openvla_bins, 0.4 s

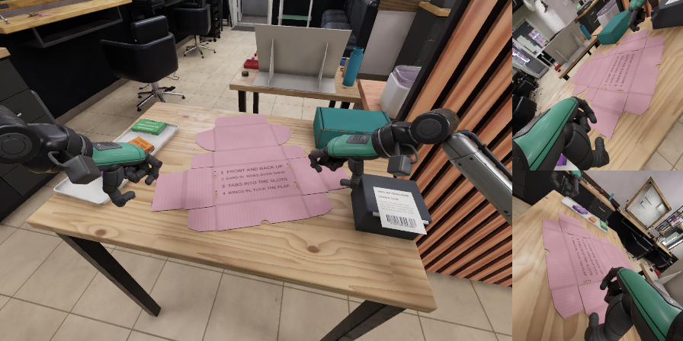R 172 19 525, -9 68 73, -80 -48 35, 29, tips 16 17 107, 16 77 108, 6 44 74, -10 40 66, -21 39 60. L -228 42 448, -1 73 69, -48 60 -64, 15, tips 17 -25 105, 18 -67 106, 6 -44 72, -10 -40 64, -21 -40 58. Base. Head -6 34. Camera 433, 2 -72 -70

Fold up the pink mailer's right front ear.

128 147 146 128 128 128 75 128 128 128 128 128 128 128 128 128 128 128 128 128 128 128 187 105 159 128 158 157 57 128 131 129 128 124 129 128 128 130 128 128 130 128 129 129 128 128 128 128 128
